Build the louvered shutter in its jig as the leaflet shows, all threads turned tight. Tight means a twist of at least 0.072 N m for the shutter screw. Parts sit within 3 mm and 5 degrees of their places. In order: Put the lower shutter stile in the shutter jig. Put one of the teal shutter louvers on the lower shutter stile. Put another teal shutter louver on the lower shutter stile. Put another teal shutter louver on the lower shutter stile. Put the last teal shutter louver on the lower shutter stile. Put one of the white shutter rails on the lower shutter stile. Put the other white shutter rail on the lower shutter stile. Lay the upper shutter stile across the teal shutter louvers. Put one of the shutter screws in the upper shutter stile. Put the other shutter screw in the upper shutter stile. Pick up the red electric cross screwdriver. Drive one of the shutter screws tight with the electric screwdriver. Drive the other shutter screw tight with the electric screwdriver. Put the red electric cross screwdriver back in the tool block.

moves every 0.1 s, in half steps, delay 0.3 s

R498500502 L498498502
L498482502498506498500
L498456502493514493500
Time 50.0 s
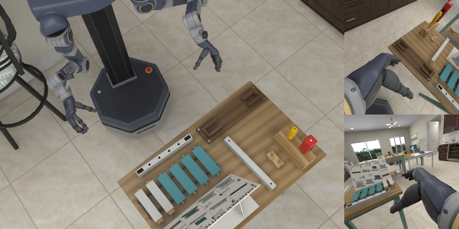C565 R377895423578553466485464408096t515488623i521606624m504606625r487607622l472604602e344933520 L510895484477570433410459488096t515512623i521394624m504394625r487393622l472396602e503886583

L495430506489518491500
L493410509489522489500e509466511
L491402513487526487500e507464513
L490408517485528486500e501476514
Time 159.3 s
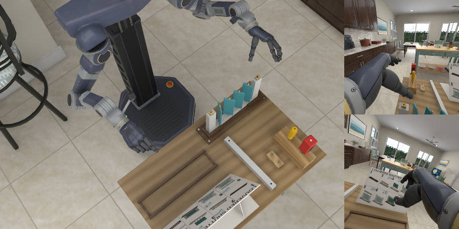C565 R452859376561574472536442427030t515516624i515578625m507543574r490540566l479539559e364888445 L568858470503563422417544533096t515512623i521394624m504394625r487393622l472396602e508889565

R477500490520512480500
R488500497511506487500
hold
hold
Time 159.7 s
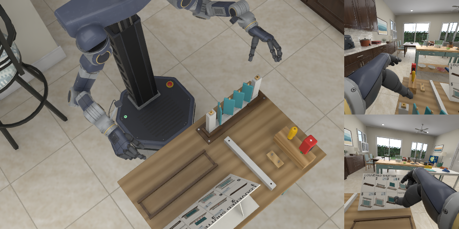C565 R443857370572566478518452414030t515516624i515578625m507543574r490540566l479539559e364889449 L568857470503563422417544533096t515512623i521394624m504394625r487393622l472396602e508889565

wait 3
R500500502
R500500504
hold
hold
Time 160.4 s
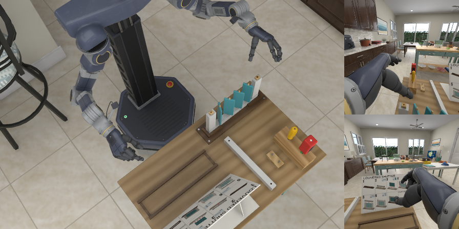C565 R442857370575563479513455412030t515516624i515578625m507543574r490540566l479539559e366890450 L568858470503563422417544533096t515512623i521394624m504394625r487393622l472396602e508889565

hold
B500501499
B499505495
B498512489
B497518484
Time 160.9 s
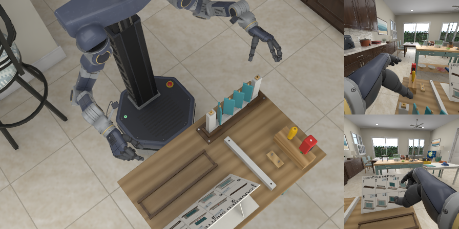C565 R442857370575563479513455412030t515516624i515578625m507543574r490540566l479539559e366890451 L568858470503563422417544533096t515512623i521394624m504394625r487393622l472396602e508889565

R503496506 B496524479
B494529473
B494535468
B493540463
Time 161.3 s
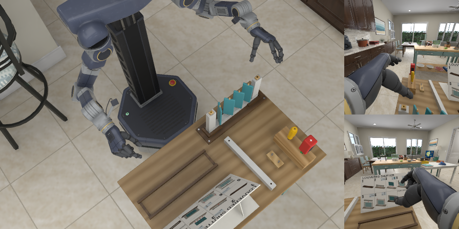C565 R440858374574563476510455411030t515516624i515578625m507543574r490540566l479539559e367890456 L569857469500563422418544536096t515512623i521394624m504394625r487393622l472396602e512889566

B493544458
B492549454
B492554451
B491557447
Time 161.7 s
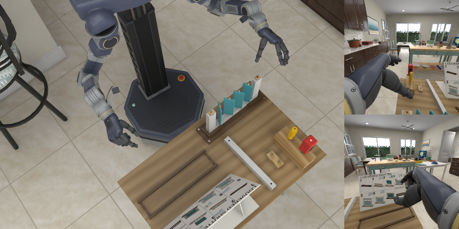C565 R436858385571563469501455411030t515516624i515578625m507543574r490540566l479539559e372890473 L575857466492563423422544545096t515512623i521394624m504394625r487393622l472396602e527889569

B491560444
B491564441
B491567439
B490569437
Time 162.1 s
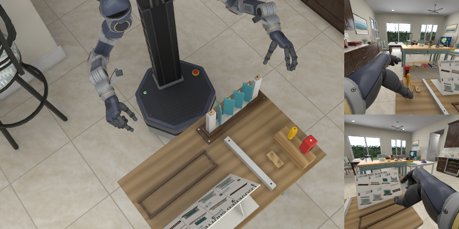C565 R433857403565563458487455412030t515516624i515578625m507543574r490540566l479539559e382890499 L582857461480563425430544556096t515512623i521394624m504394625r487393622l472396602e550889570

B490570435
B490571434
B490571434
B490571434
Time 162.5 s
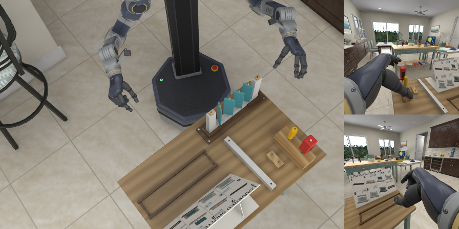C565 R433857425556563446470455416030t515516624i515578625m507543574r490540566l479539559e400890528 L590858454466563430442544568096t515512623i521394624m504394625r487393622l472396602e579889567

B491571434
B491570435
B490568437
B490566439
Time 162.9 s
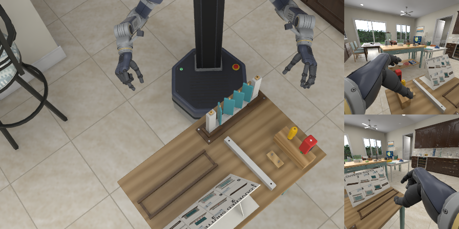C565 R436857448544563436454455424030t515516624i515578625m507543574r490540566l479539559e426890556 L597857444452563439457544579096t515512623i521394624m504394625r487393622l472396602e608889557

B491564441
B491561444
B491557447
B492553451
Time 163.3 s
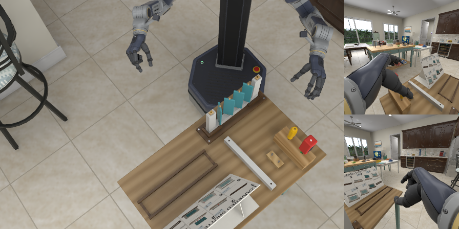C565 R445857469531563429440455434030t515516624i515578625m507543574r490540566l479539559e455890576 L601857434441563449473544586096t515512623i521394624m504394625r487393622l472396602e634889542

B493549454
B493545459
B493540463
B494534468
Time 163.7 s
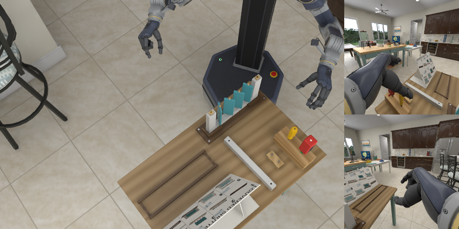C565 R455857484519563425430455444030t515516624i515578625m507543574r490540566l479539559e483890589 L604858425434563459487544589096t515512623i521394624m504394625r487393622l472396602e654889526

B495528473
B496523479
B497517484
B498511489
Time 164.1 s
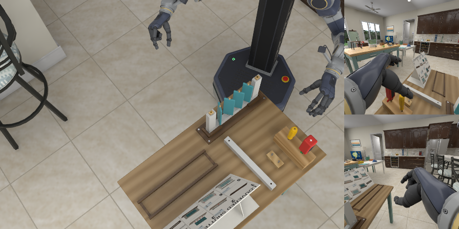C565 R463857493511563423425455452030t515516624i515578625m507543574r490540566l479539559e503890595 L604858419430563466497544590096t515512623i521394624m504394625r487393622l472396602e666889513

B499506495
hold
hold
L490508497497504488500t500499500i500501500m500502500r500502500l500501501
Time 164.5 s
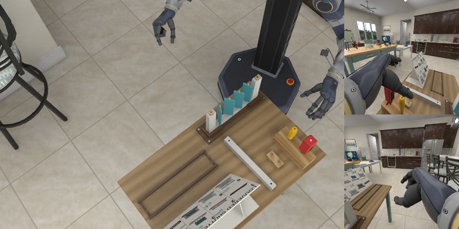C565 R466857497507563423422455456030t515516624i515578625m507543574r490540566l479539559e513890597 L604858416429563470501544590096t515512623i521394624m504394625r487393622l472396602e671889507

L479522490495508473500t500490501i500510501m500510500r500510500l500507504
L468540483493510467500t500489501i500513501m500512500r500512500l500508504
L460556478493510467500t500485501i500514501m500512500r500512500l501508504
L452564475493508467500t500487500i500512500m500512500r500512500l501509504
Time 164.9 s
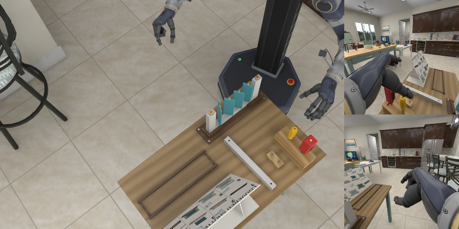C565 R465857497507563423422455456030t515516624i515578625m507543574r490540566l479539559e513890597 L602859415432567470505545589096t515511623i521396625m504395625r487395622l472396603e672888505

L451566473494508465500t500488500i500511500m500512500r500512500l500508503e493486453
L451566473494510465500t500495500i500509500m500511500r500511500l500510502e493482449
L452566473493510467500t500491500i500503500m500502500r500506500l500508500e483484452
L452564475493508467500t500498500i500502500m500502500l500502500e475488451
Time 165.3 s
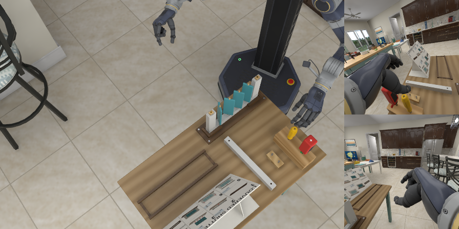C565 R466857497507563423422455456030t515516624i515578625m507543574r490540566l479539559e513890597 L594873410449581471524545586066t515494624i521414626m504411625r488411622l473408608e672885497

L452564475493508467500t500501500r500501500l500502500e471486449
L451564473493510467500t500490499i500508499m500506499r500501500
L450564475493510467500t500498500i500501500m500502500
L452564475493508467500t500490499i500505500m500503500
